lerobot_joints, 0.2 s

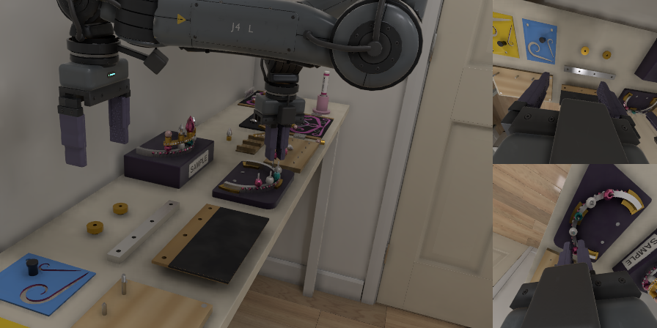R joints 16 29 -65 94 -63 -58 -6, 253 -105 884, -1 1 -100, 77 64 0, 14. L joints -1 0 4 99 -2 -98 -2, 426 269 991, 0 0 -100, 0 -100 0, 94. Torso joints 677. Base. Camera 29 817 1247, 27 -88 -38, -94 -33 8
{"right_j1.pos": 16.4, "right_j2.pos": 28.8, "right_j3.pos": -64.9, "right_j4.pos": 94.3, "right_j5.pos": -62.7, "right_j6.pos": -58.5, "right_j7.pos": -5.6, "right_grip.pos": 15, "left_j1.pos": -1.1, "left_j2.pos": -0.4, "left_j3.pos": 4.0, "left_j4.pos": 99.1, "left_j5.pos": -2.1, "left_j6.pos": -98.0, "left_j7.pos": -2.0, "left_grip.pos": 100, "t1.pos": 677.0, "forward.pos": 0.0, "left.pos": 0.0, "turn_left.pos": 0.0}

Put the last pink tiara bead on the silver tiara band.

{"right_j1.pos": 16.5, "right_j2.pos": 28.8, "right_j3.pos": -65.6, "right_j4.pos": 93.6, "right_j5.pos": -60.9, "right_j6.pos": -58.0, "right_j7.pos": -6.9, "right_grip.pos": 0, "left_j1.pos": -1.1, "left_j2.pos": -0.4, "left_j3.pos": 4.1, "left_j4.pos": 99.1, "left_j5.pos": -2.1, "left_j6.pos": -98.0, "left_j7.pos": -2.0, "left_grip.pos": 100, "t1.pos": 677.0, "forward.pos": 0.0, "left.pos": 0.0, "turn_left.pos": 0.0}
